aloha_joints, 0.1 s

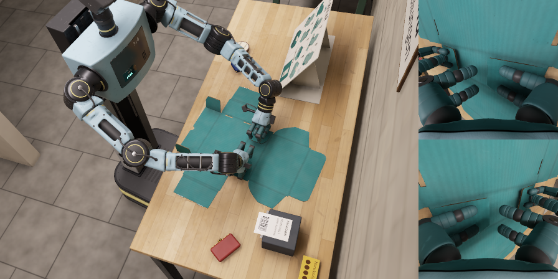R joints 58 16 -60 50 87 -70 -70, 588 -48 816, 0 56 -83, 1 83 56, 29, tips 19 -23 109, 19 23 109, -19 23 109, -19 -23 109. L joints 58 16 -59 49 87 -71 -72, 589 53 817, 0 -57 -82, 0 82 -57, 29, tips 19 23 109, 19 -23 109, -19 -23 109, -19 22 109. Torso joints 688. Base. Camera 931 -696 2119, -33 43 -84, 87 47 -10
[1.017, 0.285, -1.036, 0.855, 1.518, -1.234, -1.250, 0.26, 0.019, 0.023, 0.109, 0.019, -0.023, 0.109, -0.019, -0.023, 0.109, -0.019, 0.022, 0.109, 1.016, 0.283, -1.045, 0.869, 1.512, -1.226, -1.218, 0.26, 0.019, -0.023, 0.109, 0.019, 0.023, 0.109, -0.019, 0.023, 0.109, -0.019, -0.023, 0.109, 0.688, 0.000, 0.000, 0.000]

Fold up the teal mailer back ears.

[1.056, 0.328, -1.066, 0.939, 1.472, -1.287, -1.159, 0.27, 0.019, 0.023, 0.109, 0.019, -0.024, 0.110, -0.019, -0.023, 0.110, -0.019, 0.022, 0.110, 1.057, 0.323, -1.079, 0.953, 1.461, -1.278, -1.122, 0.27, 0.019, -0.024, 0.109, 0.019, 0.023, 0.109, -0.019, 0.023, 0.109, -0.019, -0.023, 0.108, 0.688, 0.000, 0.000, 0.000]
